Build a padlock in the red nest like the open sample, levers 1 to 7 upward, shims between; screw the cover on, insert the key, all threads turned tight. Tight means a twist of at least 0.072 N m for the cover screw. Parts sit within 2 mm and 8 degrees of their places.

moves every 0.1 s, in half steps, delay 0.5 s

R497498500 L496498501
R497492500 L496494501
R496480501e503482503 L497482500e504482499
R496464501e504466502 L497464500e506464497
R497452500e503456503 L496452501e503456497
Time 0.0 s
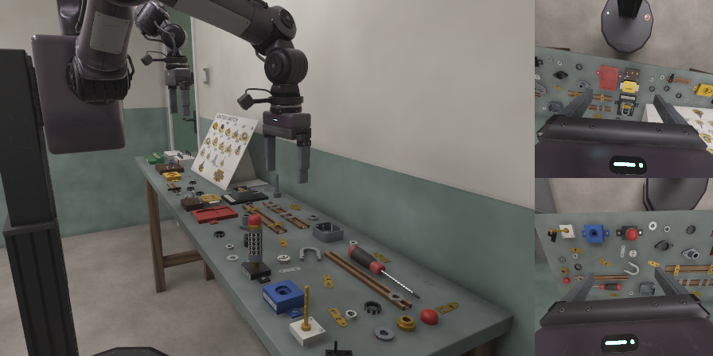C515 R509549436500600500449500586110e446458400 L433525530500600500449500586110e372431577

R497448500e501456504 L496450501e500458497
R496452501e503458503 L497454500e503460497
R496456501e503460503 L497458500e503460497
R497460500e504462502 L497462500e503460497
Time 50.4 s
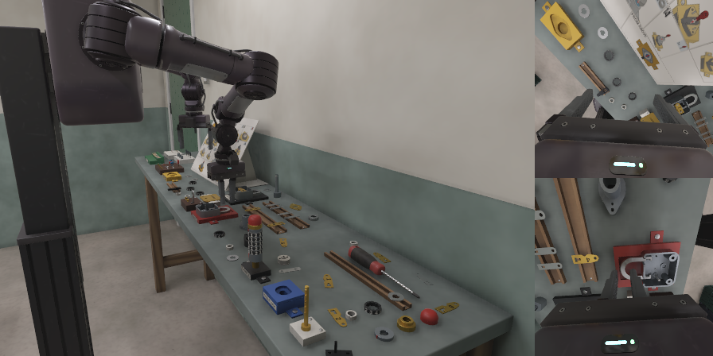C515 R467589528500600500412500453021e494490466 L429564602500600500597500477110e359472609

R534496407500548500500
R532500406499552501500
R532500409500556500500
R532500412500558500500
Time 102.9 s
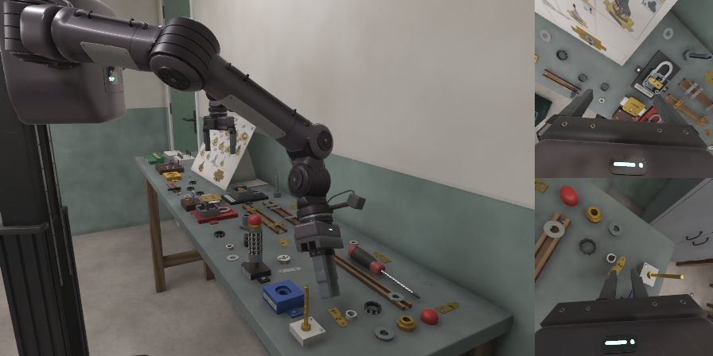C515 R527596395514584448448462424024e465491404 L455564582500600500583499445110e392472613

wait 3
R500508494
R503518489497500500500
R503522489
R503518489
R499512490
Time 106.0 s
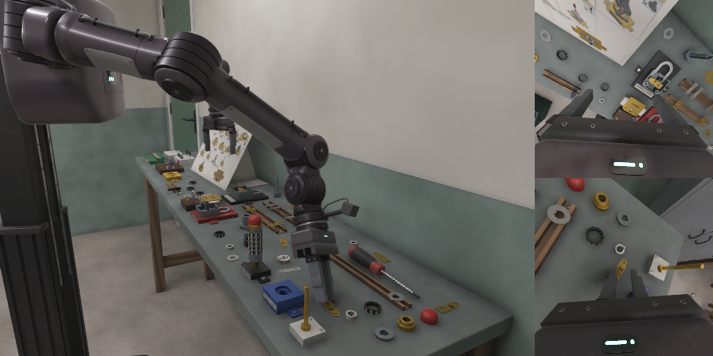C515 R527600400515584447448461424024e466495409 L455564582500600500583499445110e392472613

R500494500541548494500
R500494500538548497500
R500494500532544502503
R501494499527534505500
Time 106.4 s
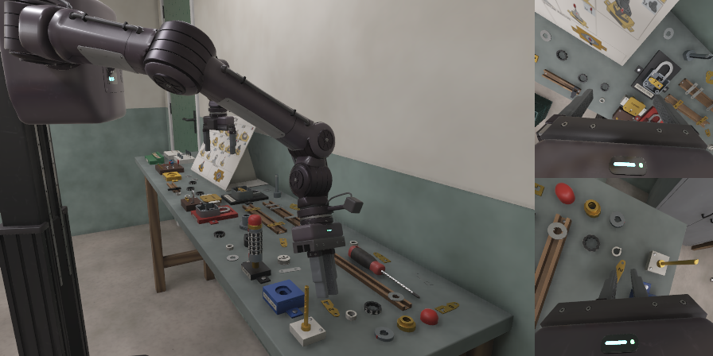C515 R527597400511591460433477430024e464492401 L455564582500600500583499445110e392472613

R500494500521526505500
R500496500513518502500
R499496499507510502500
R496496498504504502500
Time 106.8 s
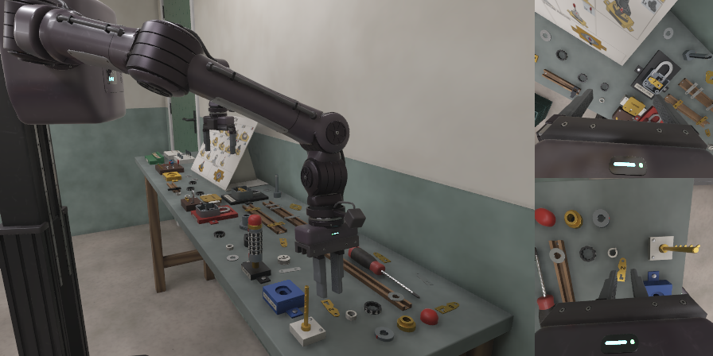C515 R528596400503599488409498459024e461493393 L455564582500600500583499445110e392472613

hold
hold
hold
hold
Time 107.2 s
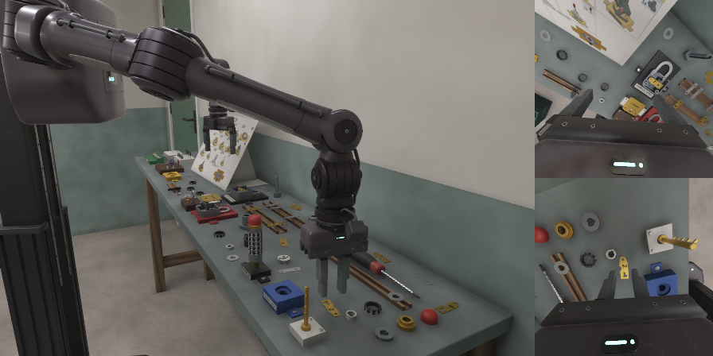C515 R529595400500600499404500472027e461494394 L455564582500600500583499445110e392472613

hold
R496498501
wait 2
R494498500
hold
R497500500
R496514501500498500500
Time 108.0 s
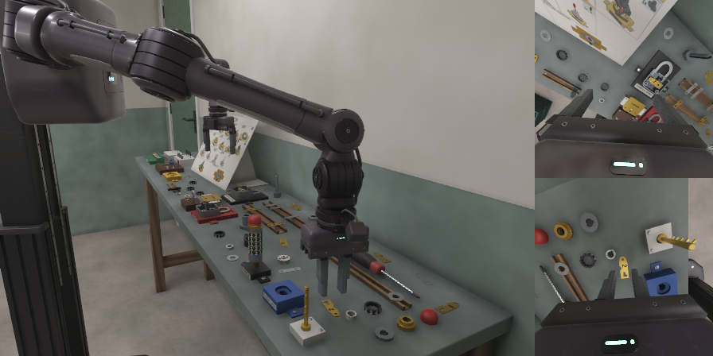C515 R529595400500600500404500473027e461495395 L455564582500600500583499445110e392472613

R494528503500496500500
R496534501
R499530501
R496522501
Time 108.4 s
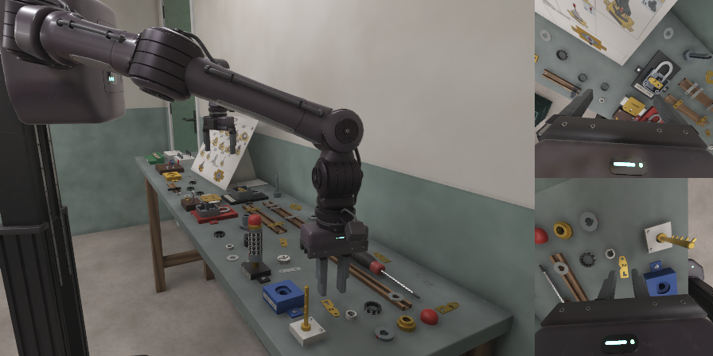C515 R529595400500600500404500473027e461495395 L455564582500600500583499445110e392472613

R494512500
R496504498
hold
hold
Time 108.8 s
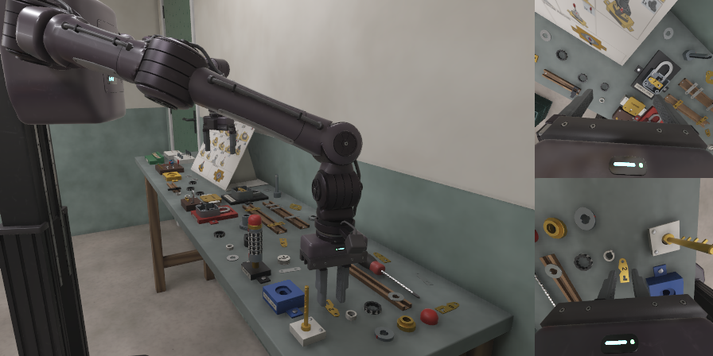C515 R529601400499600500404499471027e462498398 L455564582500600500583499445110e392472613

hold
R494500497500500500486
hold
hold
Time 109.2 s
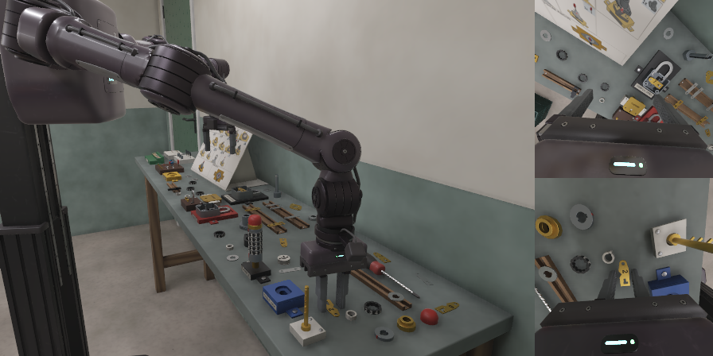C515 R529604401500600500404500471027e462500401 L455564582501600500583499445110e392472613

hold
R493500498
hold
hold
R493500498500500500495
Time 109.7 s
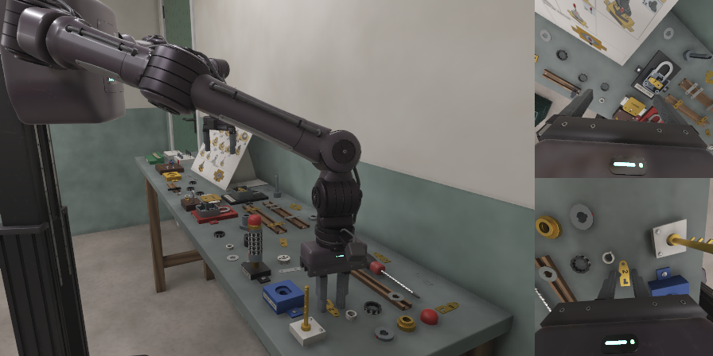C515 R529604401500600500404500471027e462500401 L455564582500600500583499445110e392472613

hold
hold
R494500500
R494490500
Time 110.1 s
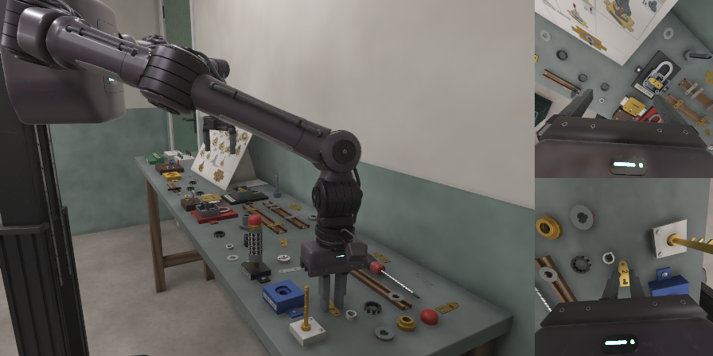C515 R529604401500600500404500471017e462500401 L455564582500600500583499445110e392472613

R494472500
R494448503500498500500
R490426507
R481428521500486500500
R471448539500464500500
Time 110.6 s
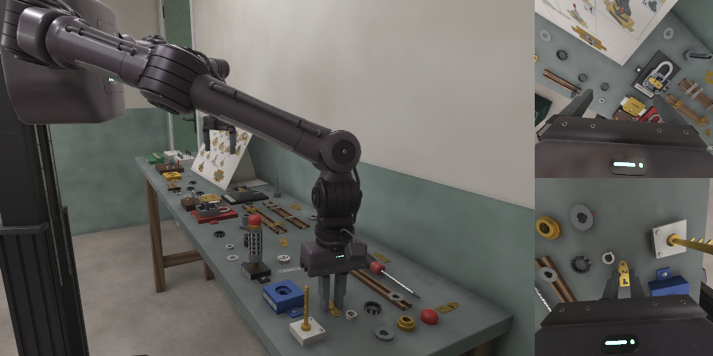C515 R529604400500600500404500471017e462500401 L455564582500600500583499445110e392472613

R460470554500444500500e493472479
R457488563499432501500
R459496564499424501500
R459498561500422500500
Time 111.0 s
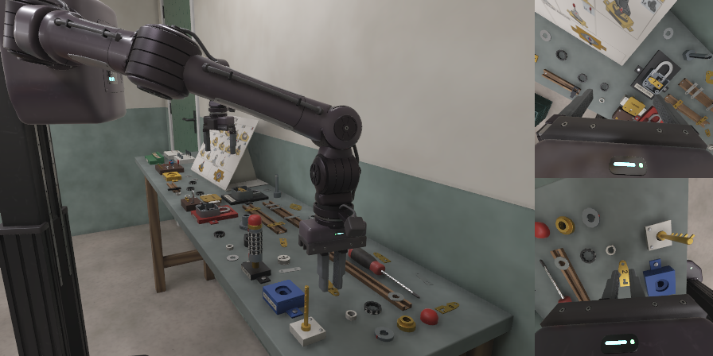C515 R528591402500600500405500469017e460494393 L455564582500600500583499445110e392472613

R460500557500420500500
R460500554499418501500
R463498554499416501500
R462498553499416501500e512482519
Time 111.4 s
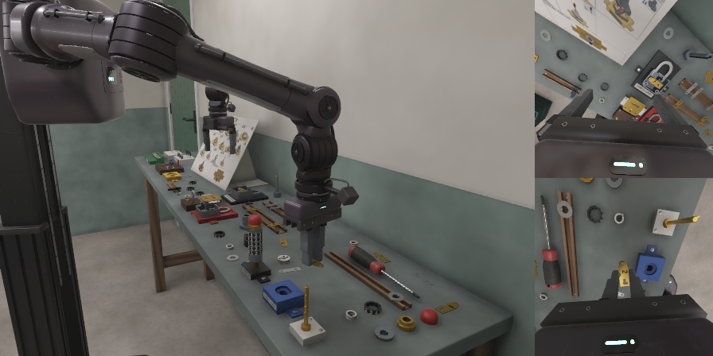C515 R519586416500600499434499425017e458487386 L455564582500600500583499445110e392472613

R465498553499416501500
R465500553499416501500
R463500551499416501500
R463498551499416501500
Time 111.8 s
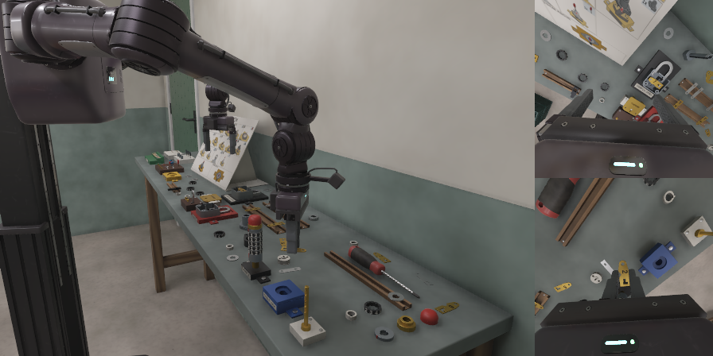C515 R511586427501600498483498401017e458485386 L455564582500600500583499445110e392472613

R465498550499416501500
R463500551497416503500
R460500554497418503500e519482546
R462498556498418504500
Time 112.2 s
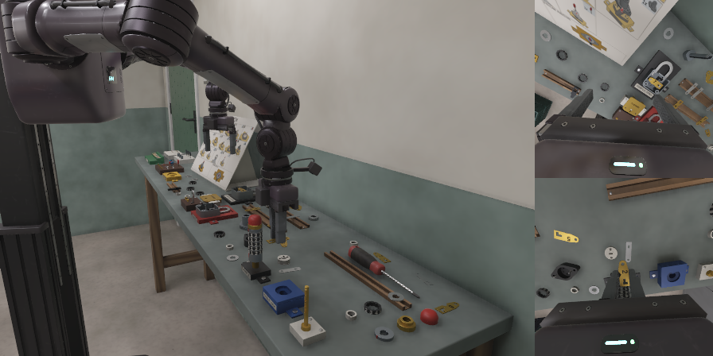C515 R504586439501600497546497411017e461481390 L455564582500600500583499445110e392471613

R460498557498420504500
R459498561499424501500
R454498565499428501500
R451500571497432503500
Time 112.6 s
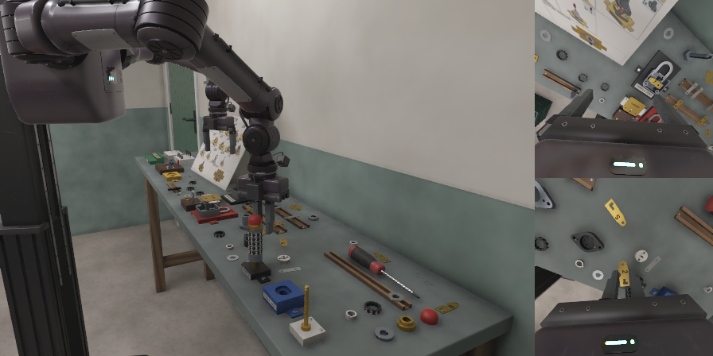C515 R496586451502600496591497458017e464479396 L455564582500600500583499445110e392471613

R444500581499450501500
R438498592
R434498596500496500500
R432500600
